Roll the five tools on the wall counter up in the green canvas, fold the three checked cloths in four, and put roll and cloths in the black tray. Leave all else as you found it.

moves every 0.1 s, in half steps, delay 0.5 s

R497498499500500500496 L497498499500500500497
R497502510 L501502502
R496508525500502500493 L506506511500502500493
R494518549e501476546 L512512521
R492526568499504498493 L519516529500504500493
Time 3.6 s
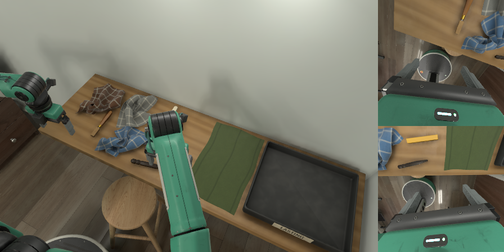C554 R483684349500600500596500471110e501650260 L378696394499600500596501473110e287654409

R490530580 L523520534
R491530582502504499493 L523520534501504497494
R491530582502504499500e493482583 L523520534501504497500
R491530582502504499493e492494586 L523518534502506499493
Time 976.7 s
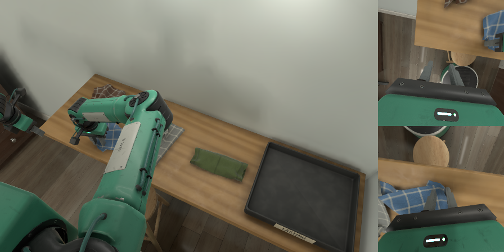C554 R405731400501600500401501515025e474630358 L352708399512597523590499456042e267610362

R501506496501500502492
R502508495501500502494
hold
hold
hold
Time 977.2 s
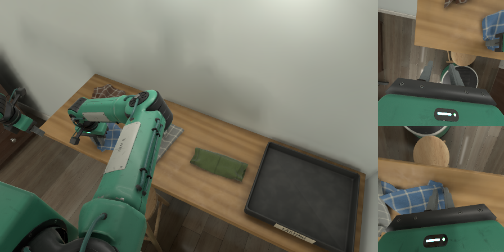C554 R405731400501600500401501515016e474629358 L352708400512597523590499456042e267610362

hold
hold
hold
hold
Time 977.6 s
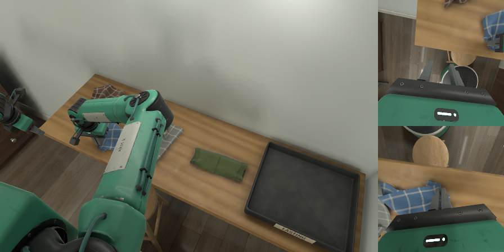C554 R404731400500600501401500515004e474629358 L352708399512597523590499456042e267610362

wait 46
R506494498e496494501
R508482499
R512464504
R515452507498496501500
R520446514500488500500
R524452515500482500500
R528458520500480500500
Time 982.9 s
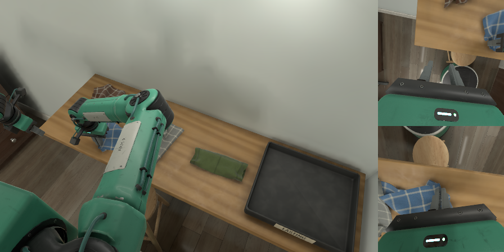C554 R405730400500600500401500515003e475629358 L352708400512597523590499456042e267610362

R528468520500482500500
R523476517500486500500
R516484509500490500500
R510490503
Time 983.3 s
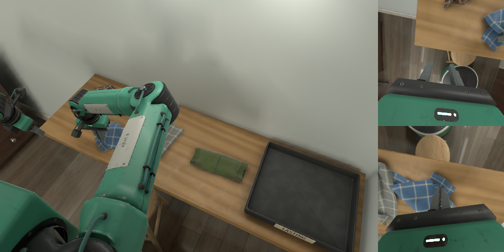C554 R409719403500600500400500507003e480621359 L352708400512597523590499456042e267610362

hold
hold
hold
R509492507500494500500
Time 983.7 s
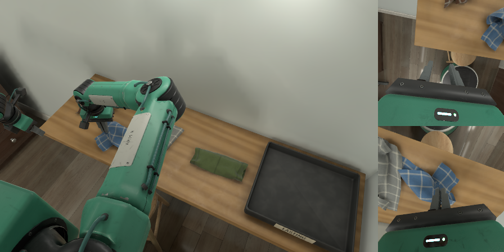C554 R413715407500600500400500497003e482619359 L352708400512597523590499456042e267610362

R517482517500488500500
R527474529500480500500
R535472534500474500500
R541474539500472500500
R541478539500472500500
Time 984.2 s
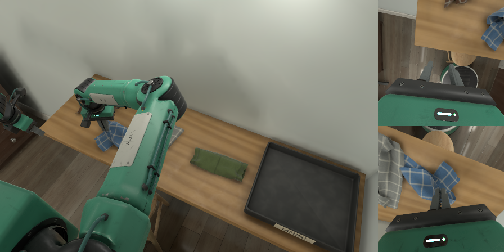C554 R414714407500600500400500496003e483618358 L352708400512597523590499456042e267610362

R542486536500472500500
R544492533500470500500
R547500530500472500500
R550504529500472500500
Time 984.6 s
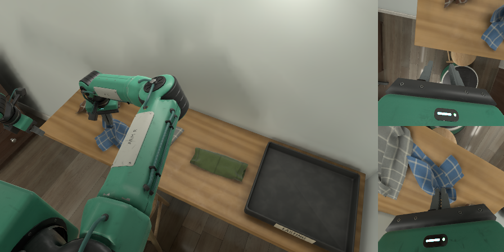C554 R419710413500600500402500483003e485617358 L352708400512597523590499456042e267610362

R552512526500472500500
R554516526502472499500
R554520521502474499500
R555520519500474500500
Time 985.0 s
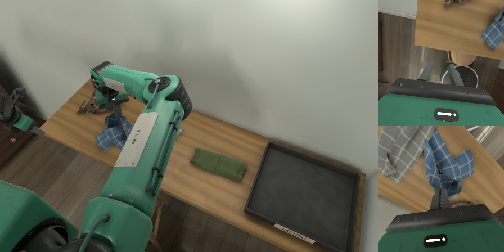C554 R427707421500600500407500463003e487617358 L352708400512597523590499456042e267610362

R554522515500472500500
R553524511500470500500
R551526507500472500500
R550528504499472498500
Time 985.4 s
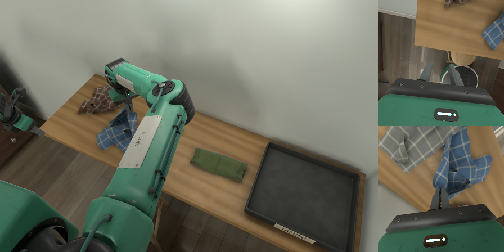C554 R437709428500600500417500444003e489620357 L352708400512597523590499456042e267610362

R547528501502474499500
R540526499500478500500
R530522496500484500500
R520514495500488500500
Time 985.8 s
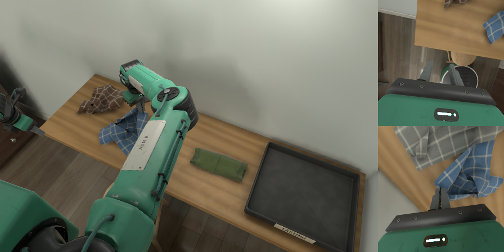C554 R450715433500600500432500427003e492626355 L352708400512597523590499456042e267610362

hold
R505500496
hold
R501498497
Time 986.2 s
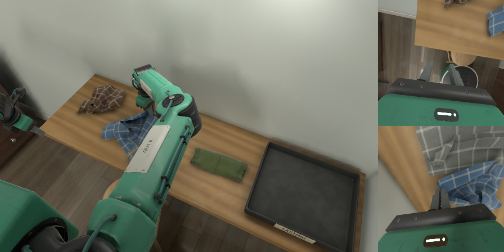C554 R458721433500600500444500417003e493629354 L352708400512597523590499456042e267610362

hold
L504498499501498502500
L520498502498496501500
L539498508496492501500
L561500517494486502500
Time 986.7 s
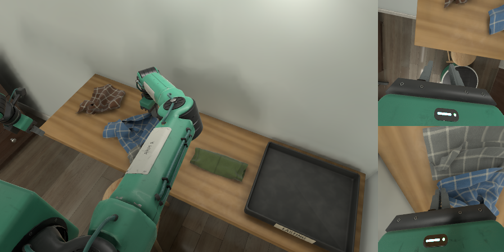C554 R461723433500600500449500414003e494630354 L352708400512597523590499456042e267610362

L578502523492484503500
L586502527492482503500e589500579
L583502526492480503500
L581502527492480503500
L579504527491482503500
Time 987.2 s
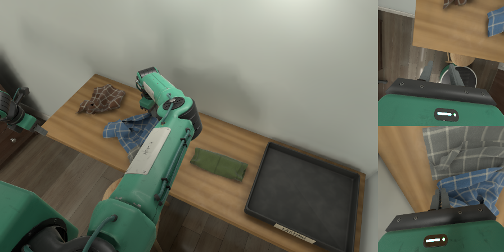C554 R461723433500600500449500414003e494630354 L357708401510597521592499460042e274611370

L577508526492482501500
L578508528492480501500
L576510529492480501500e587516535
L574514529490480501500e587516531
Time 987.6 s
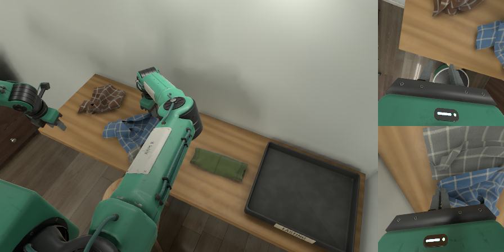C554 R461723433500600499449500414003e494631354 L372709407506598517596499471042e287611382

L572522530490480501500e585522525
L572530530492480501500
L563534529492482501500
L553532524493484498500
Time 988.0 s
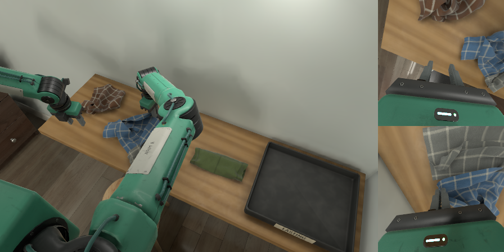C554 R461723433500600500449500414003e494630354 L388711413503599511599499485042e305614391

L540526518496486499500
L527518510496490499500
L514508504
L504502501
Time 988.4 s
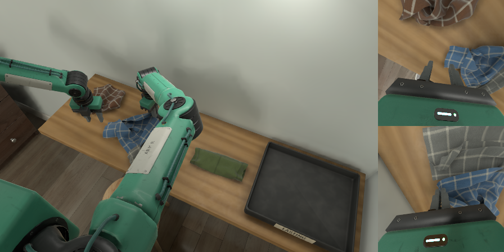C554 R461723433500600500449500414003e494630354 L404716420500600504600500500042e323618397

hold
hold
L499502498
L499506498
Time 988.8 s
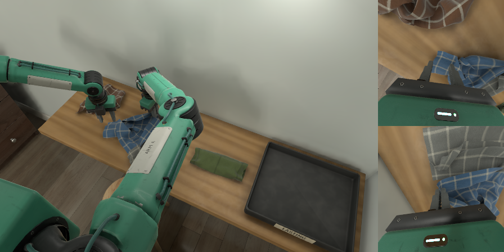C554 R461723433500600500449500414003e494630354 L413722424500600499599500511042e334625398

L499514498
L499518496
L499520496
L499518498
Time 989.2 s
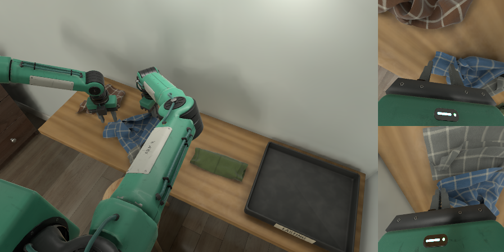C554 R461723433500600500448500414003e494630354 L413723424501600499599500511042e334625398

L499520498
L499520498
L499518498e515510499
L499514498502500499497
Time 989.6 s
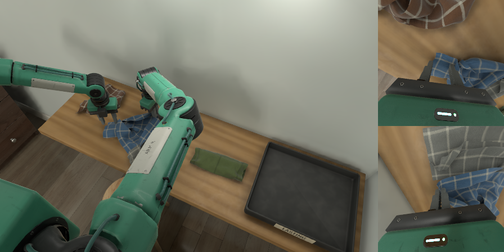C554 R461723433500600500449500414003e494630354 L413726424501600499599500511042e334628397

L501510497502500499496
L499508496
hold
L499504496499500503503
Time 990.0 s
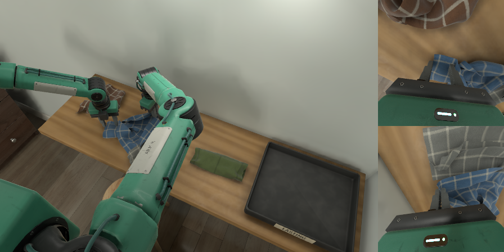C554 R461723433500600500449500414003e494630354 L413730424500600499599500511042e335630397

hold
hold
hold
hold
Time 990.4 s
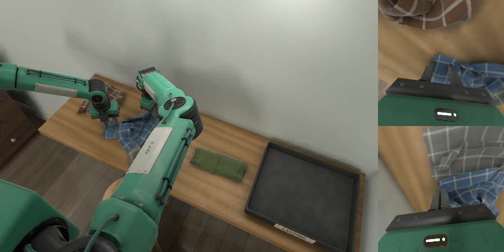C554 R461723433500600500449500414003e494630354 L413732424501600500599499511038e336630397

hold
hold
hold
L499504498501500502490
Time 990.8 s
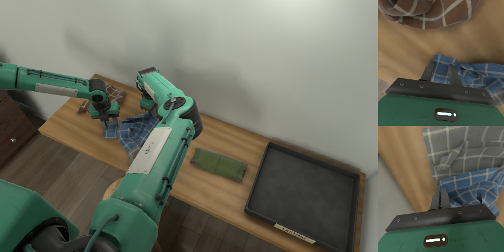C554 R461723433500600500449500414003e494630354 L413732424501600499599499511041e336631397

hold
L499504496
hold
L499504496501500502492
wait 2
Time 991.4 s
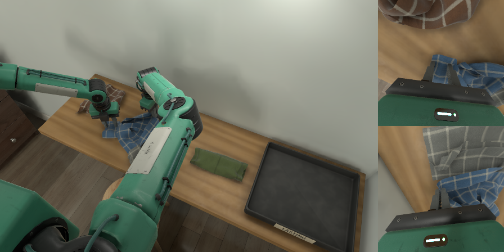C554 R461723433500600500449500414003e494630354 L413732424501600499599499511031e336631397

hold
L499504496501500502492
hold
hold
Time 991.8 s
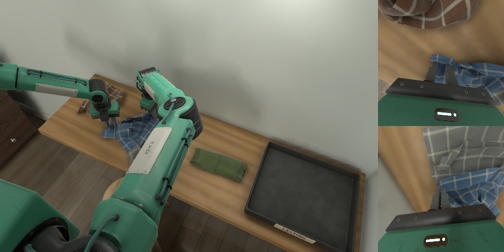C554 R461723433500600500449500414003e494630354 L413732424501600500599499511023e336631397

hold
L499504496498500501492
L499504496498500501492
L499504496501500502495
hold
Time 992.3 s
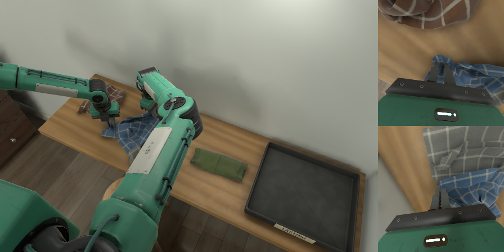C554 R461723433500600500449500414003e494630354 L414732424501600500599499511015e336631397

hold
hold
hold
hold
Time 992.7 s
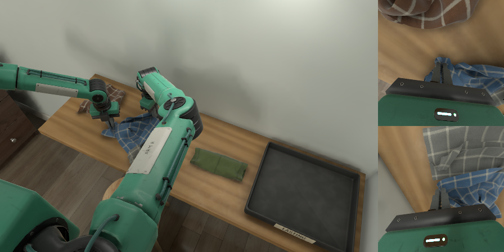C554 R461723433500600500449500414003e494630354 L414732424501600499599499511005e336631397

hold
hold
hold
hold
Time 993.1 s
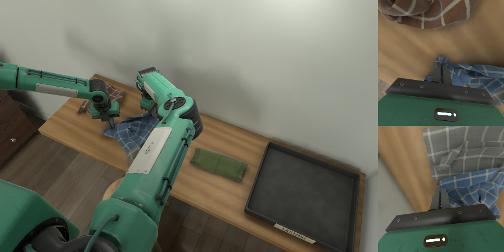C554 R461723433500600500449500414003e494630354 L414732424501600500599499511002e337631397

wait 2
L496498495498508501500
L496492495498516501500
L496484495500526500500
L495474493502534499500
L495470493502538499500
L495472493501538502500e501482504
L497476491501536502500e501482504
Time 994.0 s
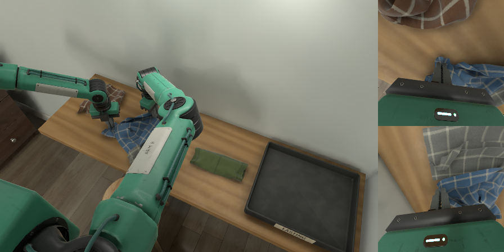C554 R461723433500600500449500414003e494630354 L413732424501600499600499506002e336630397

L497476491500536500500e494484502
L495480491500536500500e496492501
L495478491500538500500e496490501
L496480489500538500500e496488501
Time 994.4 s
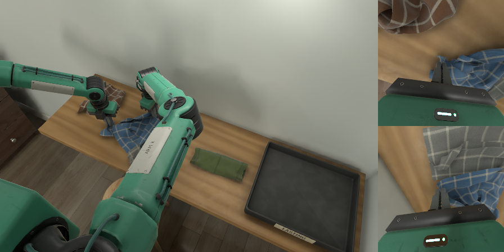C554 R461723433500600500449500414003e494630354 L412727423501600500599499483002e334628397

L496482489500538500500
L496482489500536500500
L495482487500536500500
L495484487500538500500
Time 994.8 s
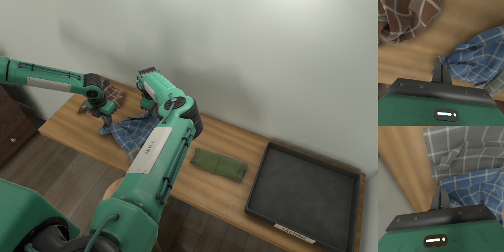C554 R461723433500600500449500414003e494630354 L411722422500600499589499455002e332623398

L495486487500538500500
L495484487500536500500
L495484485500536500500
L495486485500536500500e498488501
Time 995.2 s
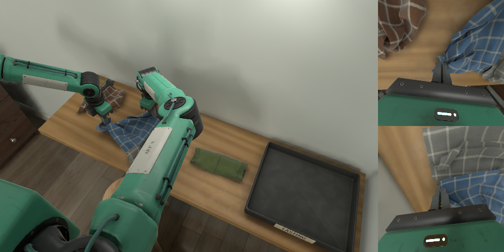C554 R461723433500600500449500414003e494630354 L410719420500600499576499435002e330621398

L495488485500538500500
L495488485502538499500
L493490486502536499500
L493488486500536500500
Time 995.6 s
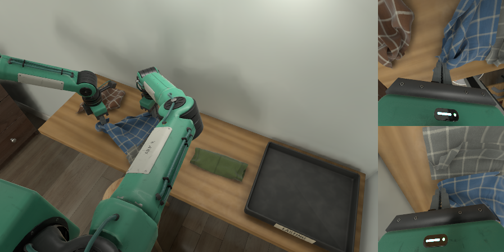C554 R461723433500600500449500414003e494630354 L409716418500600499553499415002e328619398

L493490487500536500500
L495490487500538500500
L497492484501538502500e503492501
L497492484501536502500e503492501
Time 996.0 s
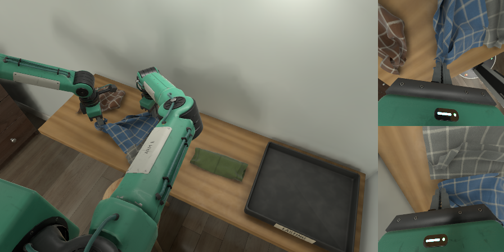C554 R461723433500600500449500414003e494630354 L408714415501600499531499405002e326617398

L497490486500536500500e503492501
L495490487500536500500e496494499
L497492484500538500500e496494499
L497494484500538500500e500498500
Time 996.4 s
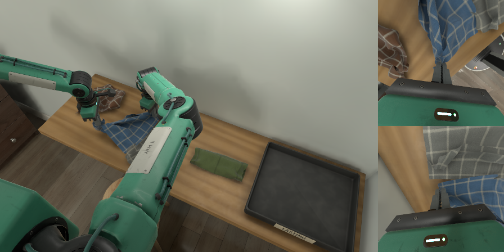C554 R461723433500600500449500414003e494630354 L407712413500600499501499400002e324615397

L499492485500538500500e503494501
L499492485500536500500
L498492484500536500500
L498494484500536500500
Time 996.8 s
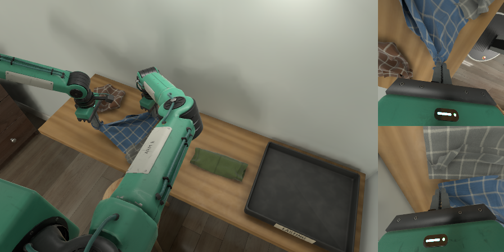C554 R461723433500600500449500414003e494630354 L406711411500600499478499402002e324614397

L498494484500536500500
L498494484500538500500
L499494485501536502500
L499496485501534502500
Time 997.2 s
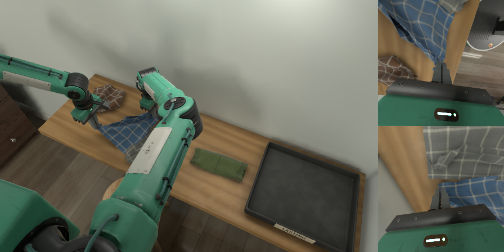C554 R461723433500600499449500414003e494630354 L406710408501600499453499412002e323612397

L501496485500530500500e507494502
L500498487500522500500
L499498492500514500500
hold
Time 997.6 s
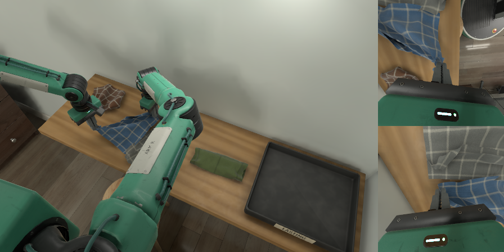C554 R461723433500600499449499414003e494630354 L405709405501600499431500428002e322612397

L499498496500502500500
hold
hold
R499498498502498499500 L495504498
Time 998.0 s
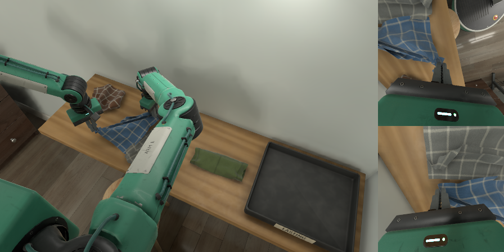C554 R461723433500600499449499414003e494630354 L405709403500600499418500442002e322611397

R498502501 L488512496
R495506504500496500500 L481524494
R493508505499494498500 L475532494
R493510505501494497500 L473536495
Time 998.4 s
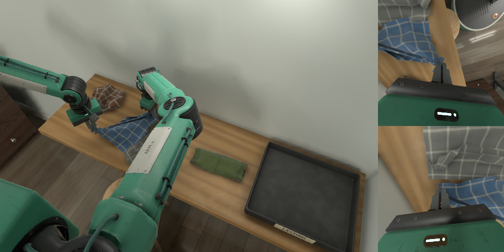C554 R461723433500600499449499414004e494630354 L405709403501600499417500444002e322611397

R496510506502496499500 L473534495
R498512505502496499500 L475536494
R499512504502496499500 L477538495
R499512503502496499500 L477536495e499516498
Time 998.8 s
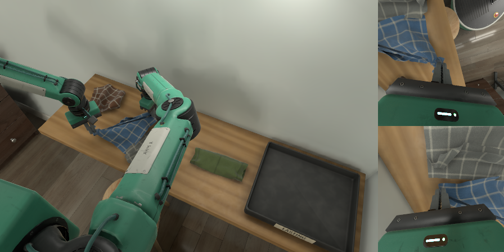C554 R460724434500600499451499413004e492631354 L403713402501600499417500444002e321612397

R501510502499496498500 L479530495
R503508501 L486522496
R502506499502498499500 L488516496
hold
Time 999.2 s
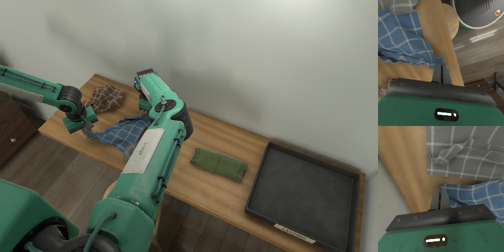C554 R458727436500600500454500411004e488634354 L398720402501600499417501444003e318616396

hold
R506498498
hold
hold
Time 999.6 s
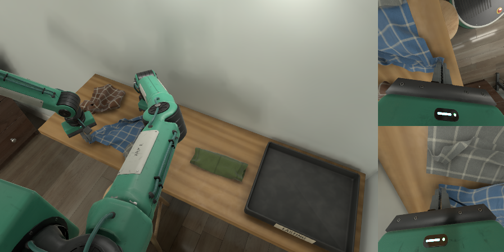C554 R457729436500600499457499410004e483636355 L395726402501600499417501444002e317619395

R504498499501502497506
hold
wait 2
R500496494500500500511
hold
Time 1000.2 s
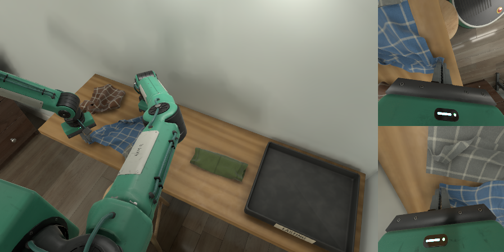C554 R457730436499600499457499410004e483637354 L394727402501600499417501444002e316620395

R501496496500500500510
hold
R501498496
hold
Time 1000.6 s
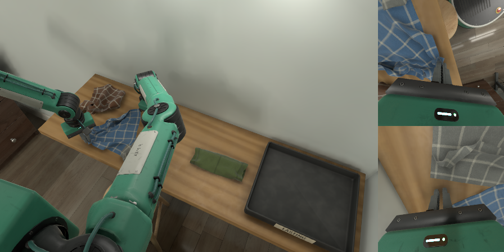C554 R457730437500600500456500410019e483637355 L394727402500600499417500444002e316620395

hold
hold
hold
hold
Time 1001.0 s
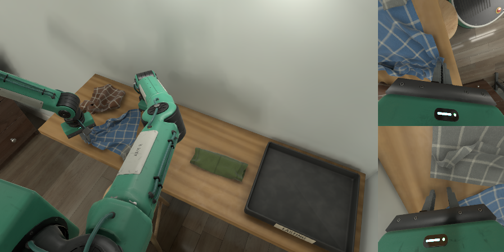C554 R457730437501600499456500410030e483637355 L394727402500600499417500444002e316620395

R502496495
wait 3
R501484496501500502504
R501470497501500502511
R504454499 L501498497
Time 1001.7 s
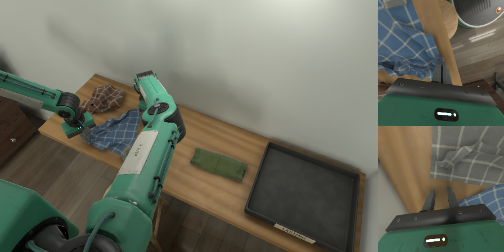C554 R457730437501600499456500410030e483637355 L394727402501600499417500444002e316620395

R501448497
R494444496500508500500
R485446495500516500500
R478454491500520500500
